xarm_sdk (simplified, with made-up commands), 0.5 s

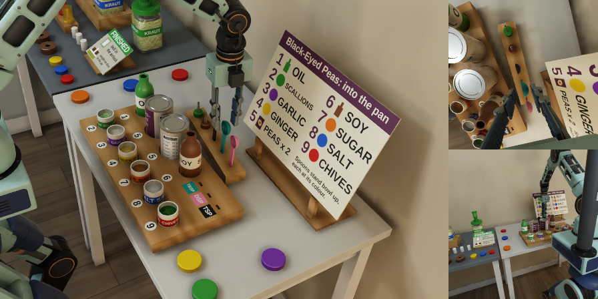R 588 -50 139, 0 0 -100, 99 -10 0, 38. Base. Camera 21 -940 951, 41 64 -65, 86 -50 5
arm.set_servo_cartesian([588.0, -50.1, 139.1, 179.8, -0.1, 84.0])
arm.set_gripper_position(233)
base.move(0.0, 0.0, 0.0)

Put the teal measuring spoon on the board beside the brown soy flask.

arm.set_servo_cartesian([588.2, -49.9, 115.0, 179.8, -0.1, 83.7])
arm.set_gripper_position(54)
base.move(-0.1, 0.0, 0.0)
